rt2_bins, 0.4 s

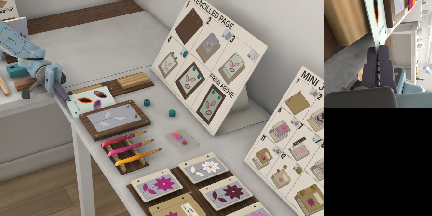R 508 233 21, 20 -91 -37, 2 -37 93, 2. Camera 87 -1064 935, 42 70 -58, 86 -50 2

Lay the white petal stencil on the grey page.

0 128 128 134 128 128 128 255
